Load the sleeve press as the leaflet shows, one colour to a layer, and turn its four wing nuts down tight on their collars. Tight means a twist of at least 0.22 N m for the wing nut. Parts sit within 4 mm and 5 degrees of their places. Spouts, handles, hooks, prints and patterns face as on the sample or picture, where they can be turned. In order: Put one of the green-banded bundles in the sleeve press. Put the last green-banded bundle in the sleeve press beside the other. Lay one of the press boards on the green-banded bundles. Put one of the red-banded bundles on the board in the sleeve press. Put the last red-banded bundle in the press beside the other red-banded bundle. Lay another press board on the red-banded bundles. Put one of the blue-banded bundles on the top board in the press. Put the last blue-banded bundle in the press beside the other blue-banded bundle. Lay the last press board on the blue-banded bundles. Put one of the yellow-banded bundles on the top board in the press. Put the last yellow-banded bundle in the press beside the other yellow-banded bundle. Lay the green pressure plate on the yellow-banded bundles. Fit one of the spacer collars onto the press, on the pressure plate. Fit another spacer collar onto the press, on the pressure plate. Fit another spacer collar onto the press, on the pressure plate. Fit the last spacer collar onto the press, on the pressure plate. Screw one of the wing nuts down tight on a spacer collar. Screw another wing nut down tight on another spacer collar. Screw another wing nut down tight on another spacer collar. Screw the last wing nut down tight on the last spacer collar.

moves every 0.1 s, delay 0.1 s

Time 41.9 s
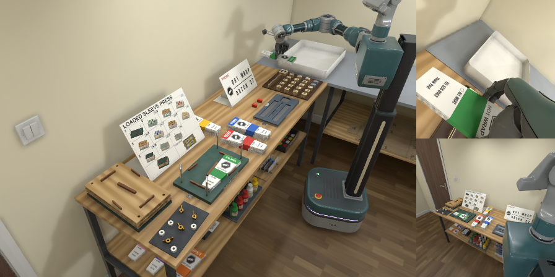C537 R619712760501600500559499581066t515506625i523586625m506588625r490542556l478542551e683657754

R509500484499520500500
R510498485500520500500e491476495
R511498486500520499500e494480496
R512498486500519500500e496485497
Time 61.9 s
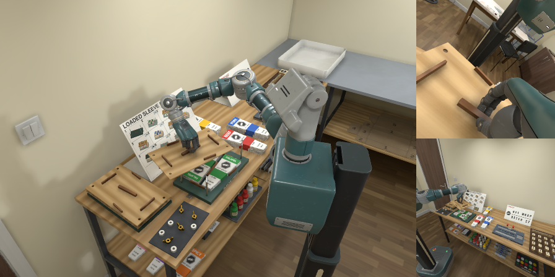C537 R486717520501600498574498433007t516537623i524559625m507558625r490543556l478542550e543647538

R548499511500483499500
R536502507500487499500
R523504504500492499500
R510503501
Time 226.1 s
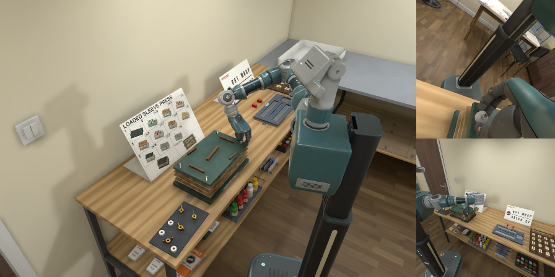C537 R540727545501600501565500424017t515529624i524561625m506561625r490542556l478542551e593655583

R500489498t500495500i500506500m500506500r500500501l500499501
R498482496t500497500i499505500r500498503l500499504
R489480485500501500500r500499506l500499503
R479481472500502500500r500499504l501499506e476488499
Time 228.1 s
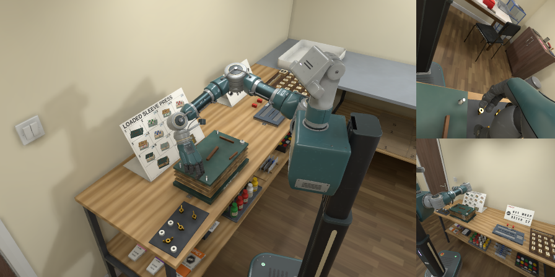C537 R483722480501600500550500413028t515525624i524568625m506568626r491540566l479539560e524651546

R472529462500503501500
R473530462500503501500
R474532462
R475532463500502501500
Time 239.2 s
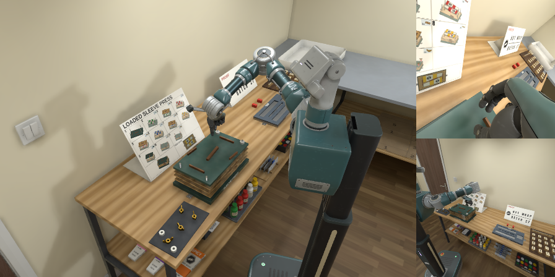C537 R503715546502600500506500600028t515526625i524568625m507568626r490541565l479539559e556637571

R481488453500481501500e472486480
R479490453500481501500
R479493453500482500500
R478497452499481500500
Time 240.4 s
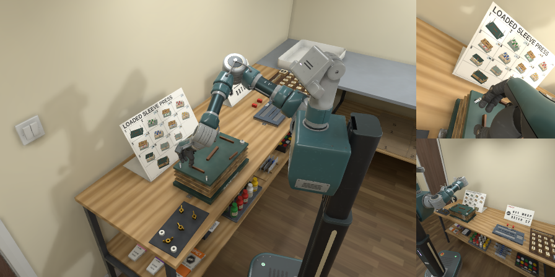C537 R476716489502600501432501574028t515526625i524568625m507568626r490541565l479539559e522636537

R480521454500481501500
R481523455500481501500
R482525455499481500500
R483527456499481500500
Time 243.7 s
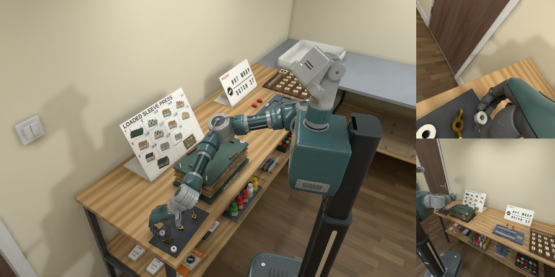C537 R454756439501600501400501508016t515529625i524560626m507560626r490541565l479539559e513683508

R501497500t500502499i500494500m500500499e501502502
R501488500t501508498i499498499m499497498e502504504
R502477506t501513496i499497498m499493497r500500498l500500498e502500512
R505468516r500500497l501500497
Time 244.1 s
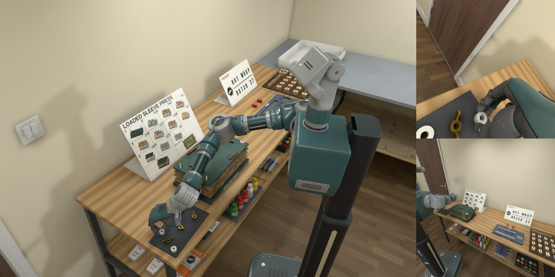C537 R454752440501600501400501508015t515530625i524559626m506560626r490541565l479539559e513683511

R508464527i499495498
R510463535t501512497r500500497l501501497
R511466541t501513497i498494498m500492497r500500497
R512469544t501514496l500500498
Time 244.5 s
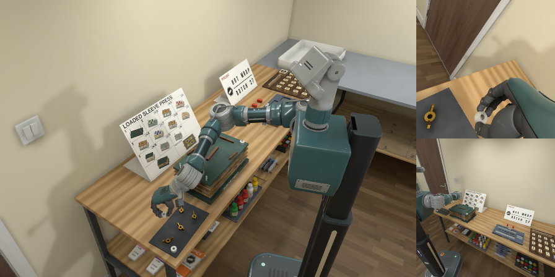C537 R457737453500600501400500508014t515530625i524559625m506559626r490541561l479540555e515675526

R513473545t501515496i498493498r500500497l500500498
R514476547i499493498l500500498e522489544
R515480548r500501497l500501498e527497544
R516483550l500501498
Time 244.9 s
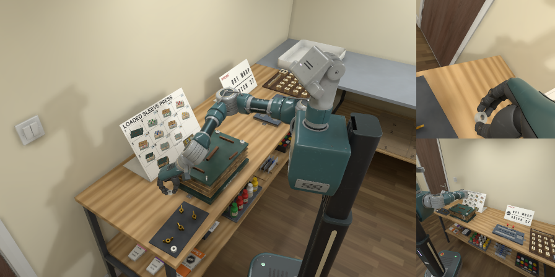C537 R462727473500600501400500508014t514531625i524559626m507560626r490541558l479540553e524670545

R515485550
R514484550r499501499l500501499
R511482547
R508481543
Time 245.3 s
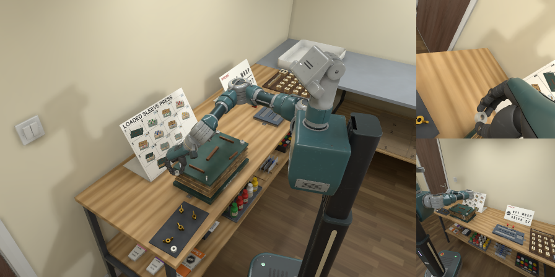C537 R468721494500600501400500508013t514531625i524558626m507560626r490542556l478541551e538666561

R505484534
R503492524
R502498512
R500500504
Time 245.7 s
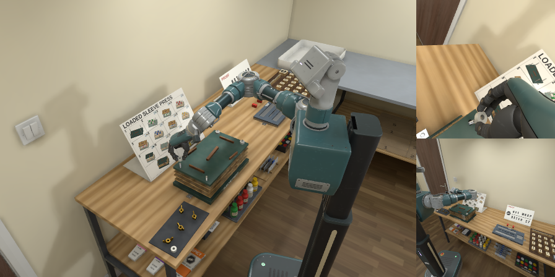C537 R469717505500600501400500508013t514531625i524558626m507560626r490542556l478542551e545663567

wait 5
R501499498
hold
hold
hold
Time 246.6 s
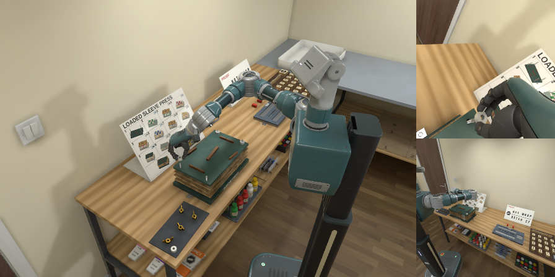C537 R469717505500600501400500508013t514531625i524558626m507560626r490542556l478542551e545663567

R501507498
R501515498
R501517499
R501512499
R501508499500500501500
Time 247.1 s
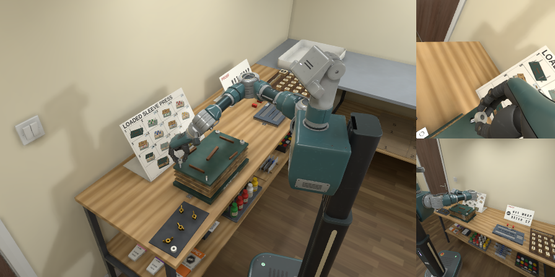C537 R469722505501600501400501508013t514531625i524558626m507560626r490542556l478542551e545666567

R501507499
hold
hold
hold
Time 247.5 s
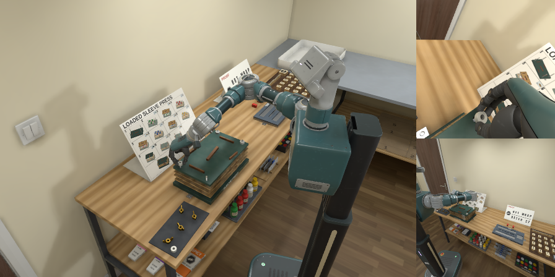C537 R469724505500600501400500508013t514531625i524559626m507560626r490542556l478542551e546667567

R501503498
R501507498
R501509499
R501507499t503514496i498493497m499491496r500501499
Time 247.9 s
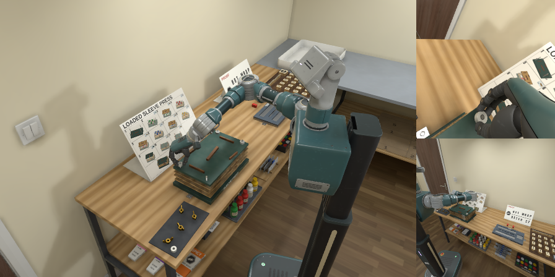C537 R469726505500600501400500508013t514531625i524559626m507560626r490542556l478542551e546668567

R501504499
hold
hold
R501499498t501511497i499495498m500494497
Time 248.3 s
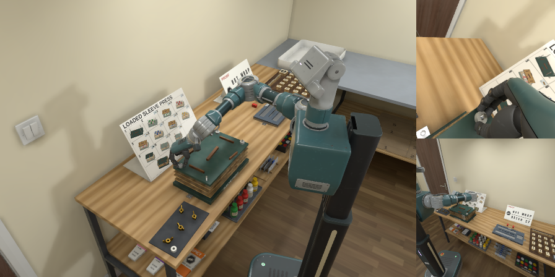C537 R469728505500600501400500508013t515531625i524559625m506559626r490543556l478542551e546669567

Rt500504499i500498499m500498499
Rt500499500i500501500m500501500
R501498499t500499500i500501500m500501500
R500497499t500498500i500502500m500501500
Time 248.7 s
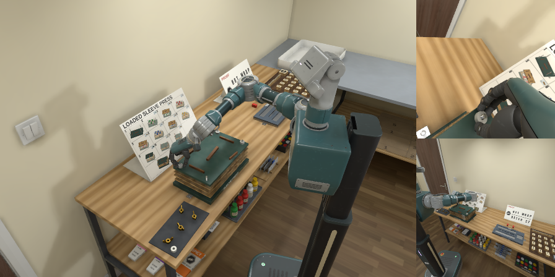C537 R469727505500600501400500508016t515529625i524560625m506561626r490543556l478542551e546669567

R500494499t500498500i500502500m500502500
R501489497t500495500i500506500m500507500r500499501l500499501
R501484493500499500500t500497499i500506500r500499502
R501487479500498500500m500504499r500498506l501498505
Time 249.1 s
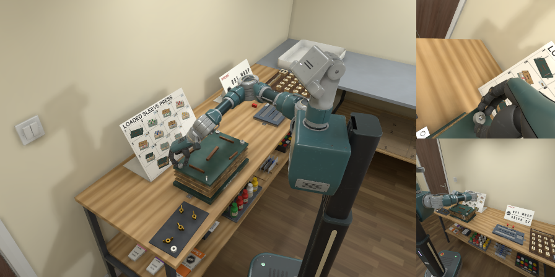C537 R469724504500600501400500508025t515526625i524565625m506566626r490542556l478541551e545667567

R501495463500496500500r500499504l501499504
R501503449500495500500t500501500l501498504
R501506445501495500500r500500502l500500504
R501508444501494500500
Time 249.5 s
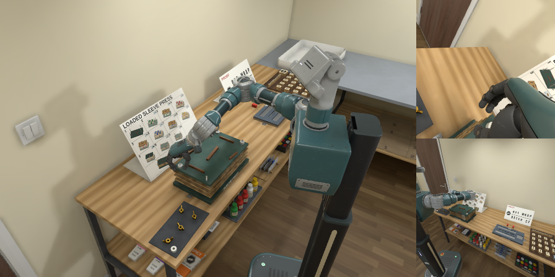C537 R469723489500600500400500502027t515525624i524568625m506568625r490541561l479539556e535669558

R501508444500494500500r500500502l501500502
R500510444500495500500r500500502l501500501
R500511444500495500500r500500502
R500514445500495500500r500500502
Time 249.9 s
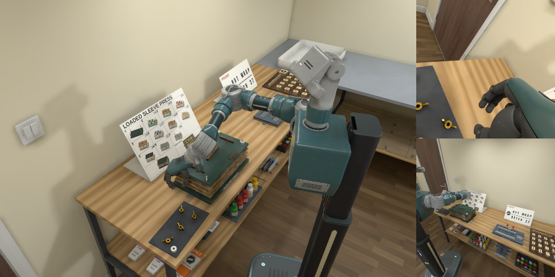C537 R469727467500600501400500494027t515526624i524568625m506568625r490541564l479539559e523672542

R500516446500495500500
R499519447500496500500r500500501
R498521448499496500500
R497523449499496500500
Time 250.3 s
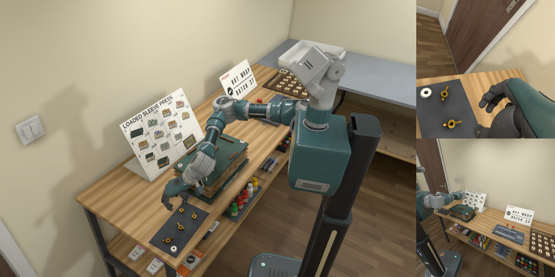C537 R469734445501600501401501488027t515526624i524568625m506568625r490541565l479539559e515677525

R497525451500496501500
R498524455500497501500e496520458
R499522461500497500500e502527464
R499519475e505525476
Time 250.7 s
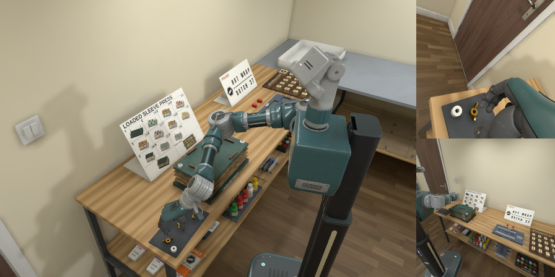C537 R468744426501600501401501483027t515526624i524568625m506568625r490541566l479539559e514685507

R500516488e504515488
R500509497
hold
hold
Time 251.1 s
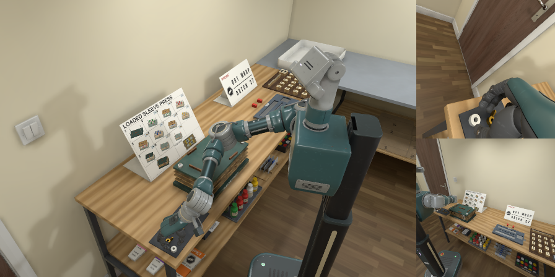C537 R467750421501600501402501482027t515526624i524568625m506568625r490541566l479539559e515689504

hold
hold
hold
R501500501
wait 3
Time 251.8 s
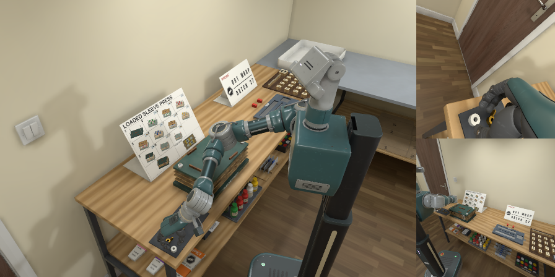C537 R467750421501600501402501482027t515526624i524568625m506568625r490541566l479539559e515689504

R500505500
R500510500e505512499
R500514500e507517499
R501513500e508517500
R501512500
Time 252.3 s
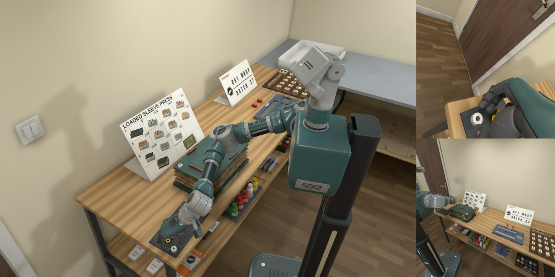C537 R467754421501600501402501482027t515526624i524568625m506568625r490541566l479539559e517694504

R501509500
R501505499
hold
hold
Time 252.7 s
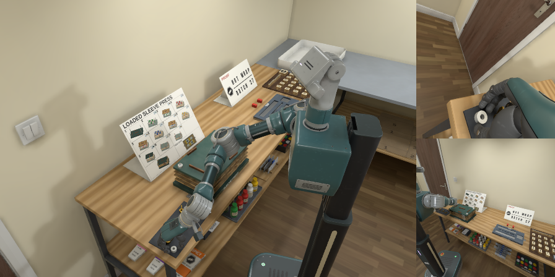C537 R467756421501600501402501482027t515526624i524567625m506568625r490541566l479539559e518696503

Rt500504500i500496500m500496500
R501500500
Rt500505500i500495500m500496500
Rt501506500i500495500m500496500
Ri500495500m500496500
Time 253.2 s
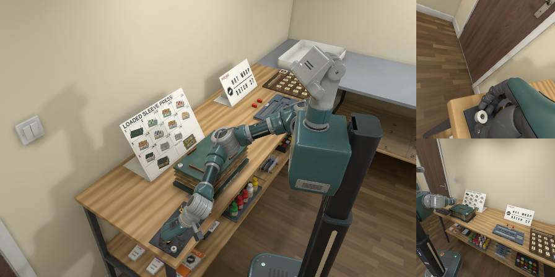C537 R467756421501600501402501482020t514528625i524563625m506563625r490541566l479539559e518696504

R500499500t501506499i500495500m500496500
R500492500t500503499i500499500m500496500
R501481502500499501500m500498500
R505469510500497501500t501507499i499496499m500498499
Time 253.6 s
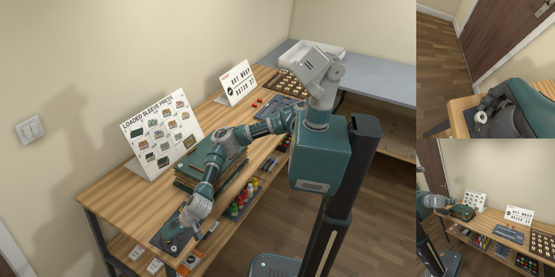C537 R467754421501600501402501482016t515529625i524561626m506560626r490541566l479539559e517694504

R509463521500495500500t501512497i499493498m500497498r500500497l500500498
R511460532500493500500t501512497m500496498
R514460538500491500500t501513497r500500497l501500497e505480548
R516462542500490500500t501513496i498492497m500495497r500500497e510481551
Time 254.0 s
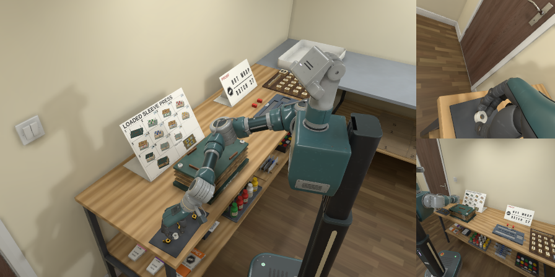C537 R470740431500600501403500474014t515531625i525560626m506560625r490541563l479539557e516686520

R519465543500489499500t502514496l501501498e514480552
R521468544500489499500m500495498r500500497l500500498e518480551
R524471544500489499500l500500498
R527477545500489499500r500501497l500500498
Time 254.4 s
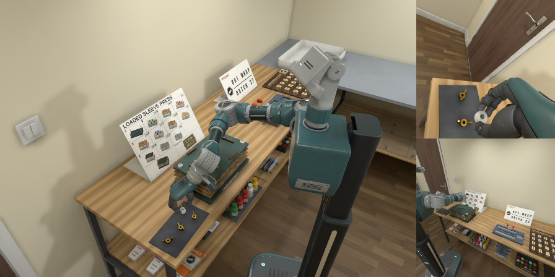C537 R478725449500600500408500460014t515531625i524560626m506559625r490540560l479540555e523678541

R529480546501489500500
R530483547501489500500r500501498l500501498
R530485546500488499500
R526490545500489499500
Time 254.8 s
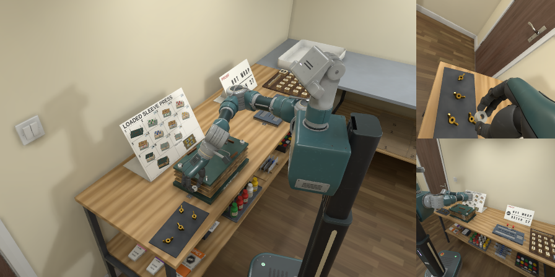C537 R489717468499600501416500446014t515531625i524560626m506559625r490541557l479540552e539672562

R522495541500490499500r499501499l500501499
R516501531500492499500
R510504519500495499500t502509498i499494498m500497499r500501499l500501499
R505504508
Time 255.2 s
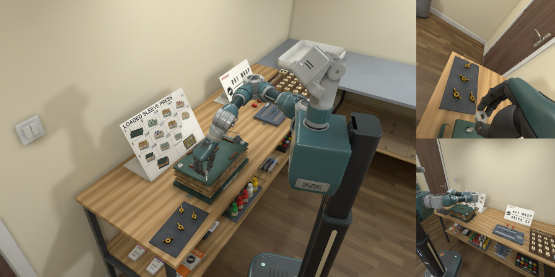C537 R497716484500600500424500435014t515531625i524560626m506559625r490542556l478541551e554669572

hold
Rt501510497
hold
hold
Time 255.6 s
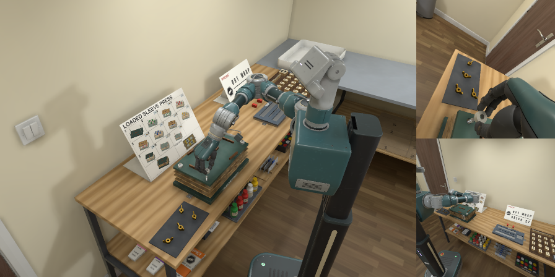C537 R498717485501600500424501435014t515531625i524560626m506559625r490543556l478542551e555669573

hold
R500500498
hold
hold
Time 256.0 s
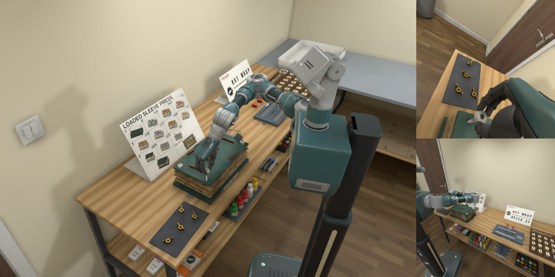C537 R498717485501600500424501435014t515531624i524560626m506559625r490543556l478542551e555669572

hold
R501508498
R500515499
R500516499
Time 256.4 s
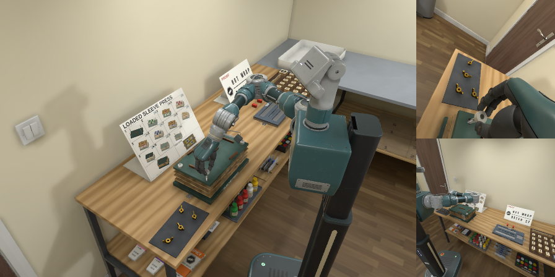C537 R498720485501600500424501435014t515531624i524560626m506559625r490543556l478542551e555671572

R501512499
R501509498
R501507498
hold
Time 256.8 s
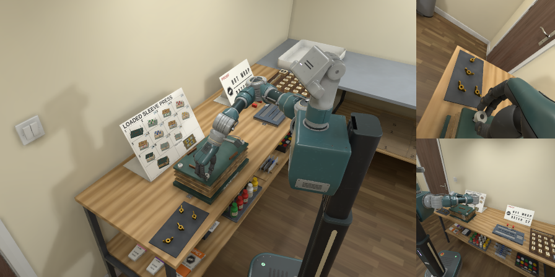C537 R498724485501600501424501435014t515531624i524560626m506559625r490543556l478542551e555673572

R501501499
hold
hold
R500503499
R500507499
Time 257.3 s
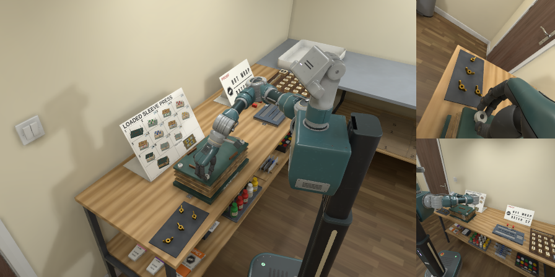C537 R498724485501600501424501435014t515531624i524560626m506559625r490543556l478542551e556673572

R501509499
R501507499
R501504499
hold
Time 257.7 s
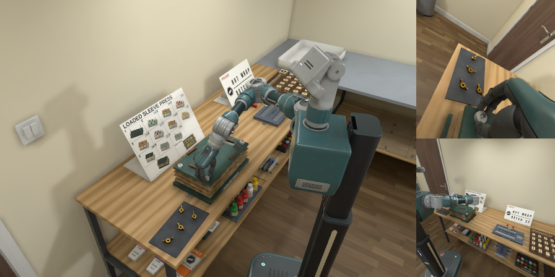C537 R498728485501600501424501435014t515531624i524560626m506559625r490543556l478542551e556675572

hold
Rt501507499i499495499
R501499498t500502500i500498500m500499500
Rt500499500i500501500m500501500
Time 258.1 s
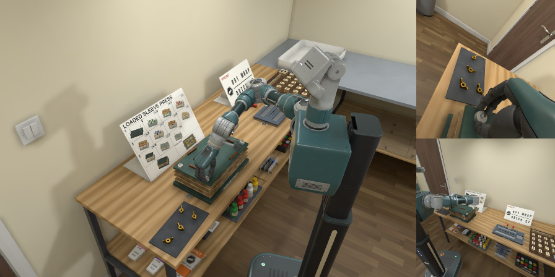C537 R498728485501600501424501435015t515530625i524560626m506559625r490543556l478542551e556675572

Ri500502500m500502500
R500498499t500499500i500502500m500502500
R500495499t500498500i500503500m500503500
R499488498500501500500t500496500i500505500m500505500r500499502l500499501
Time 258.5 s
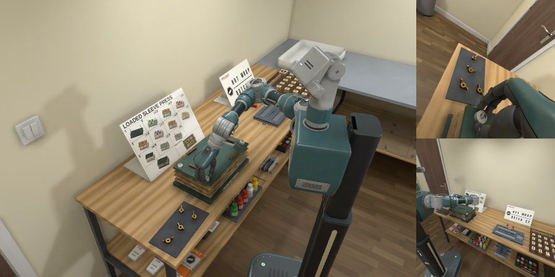C537 R498727485501600501424501435019t515528625i525562626m506562625r490543556l478542551e556674572

R498484497500503500500t500498500r500497503
R493488493500508500500m500503500r500498506l501498505
R487495489500514501500i499501499r500499504l501499504
R481503485501517500500
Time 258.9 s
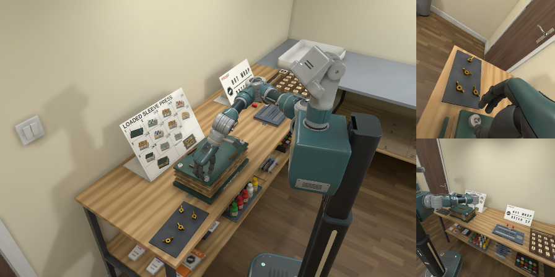C537 R495722484501600500419501441026t515526625i524567626m507566625r490540560l478540554e552674570

R478509484501519500500r500501504l500499504
R476515484500520500500l500499504
R475520485500520501500
R474523485500520501500r500500502
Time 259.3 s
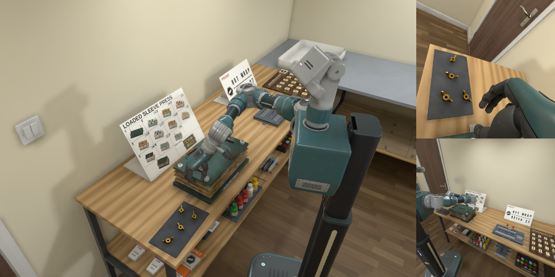C537 R486727478501600500406501465026t515526625i524567625m507567625r490541565l478539559e541680560

R474526484501520501500
R478527482501519500500
R482528482500519500500
R486527483500518501500
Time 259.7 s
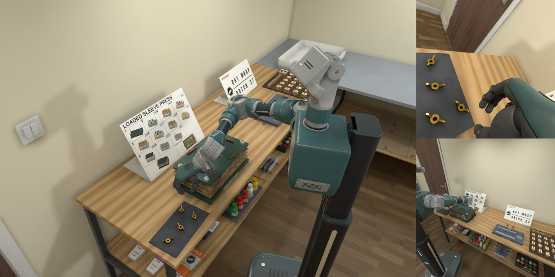C537 R476737471501600501400501492026t515526625i524567625m507567625r490541566l478539559e532688548

R489526485501516501500
R493522489501511501500
R497518494500506500500
R500510498500502500500
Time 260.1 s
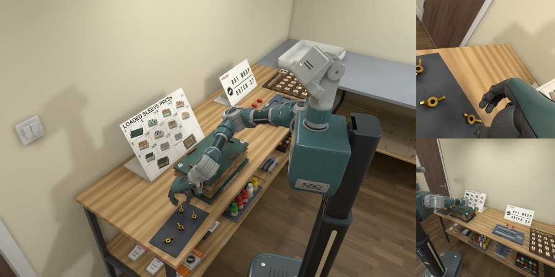C537 R472748466501600501401501511026t515526625i524567625m507567625r490541566l478539559e529695539

hold
hold
R500501498500498500500
R500502498500495500500
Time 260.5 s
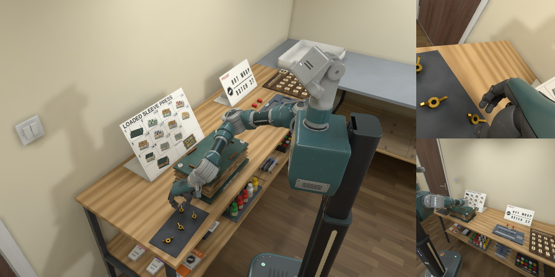C537 R472749466501600501401501512026t515526625i524567625m507567625r490541566l478539559e529695539

R501504500500491500500
R501506500500489501500
R501509500500490501500
R501512499500492500500
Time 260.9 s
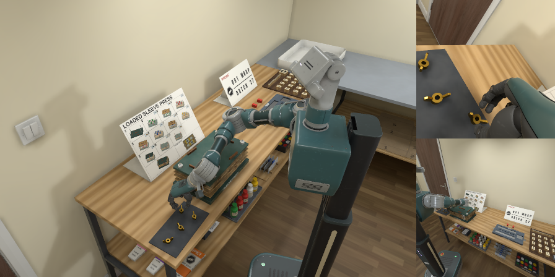C537 R472752466500600501400500500026t515526625i524567625m507567625r490541566l478539559e530695541

R500513499
R500512499500498500500
R501508498
hold
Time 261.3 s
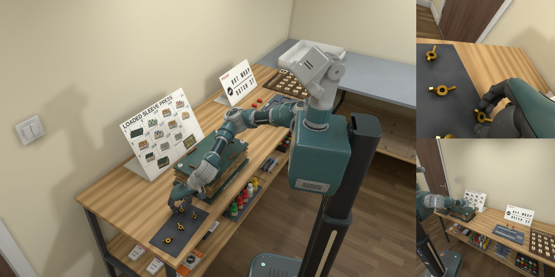C537 R471756466500600501400500494026t514526625i524567625m507567625r490541566l478539559e531696542

hold
hold
Rt501506499i500497500m500495500
R501501499
Rt501506500i500497501m500495500
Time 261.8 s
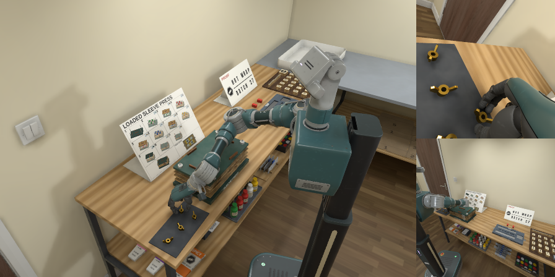C537 R472756466501600501400501494023t514527625i524566625m507564625r490541566l478539559e531696542

Ri500496500m500495500
R500501500t501505500i500495500m500495500
R500500500t501507500i500494500m500495500
R500493500t501508499i500495500m500495500
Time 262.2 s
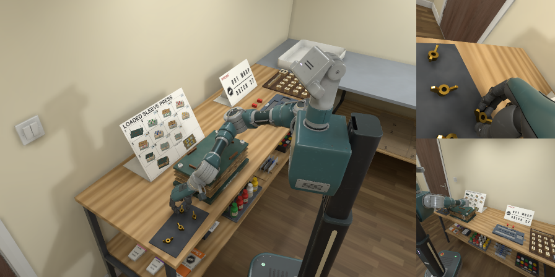C537 R472756466501600501400501494015t514529625i524561625m507558625r490541566l478539559e531696542

R501482500t501504499i500495500m500499500
R506468503500502500500t500506498i500498499m500497498
R512458506500503500500t501511497i499496498m499495497r500500498l501500499
R517452510500505500500t501515496i499495498m499493497r500500497l501500497
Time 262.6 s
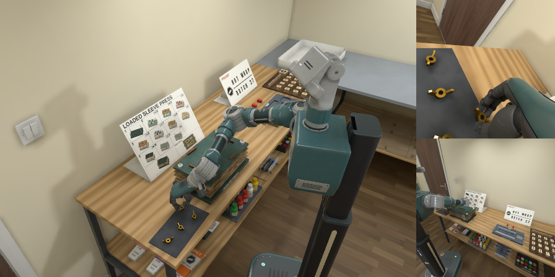C537 R473747467501600501400501495011t515532625i524558626m507557626r490541566l478539559e531691545

R522451513500506500500t501516496i499494498
R527453515500507500500i498493498m500492497r500500497l501500497
R530456517501508500500r499500497
R531463518501509499500t500514495l500501498
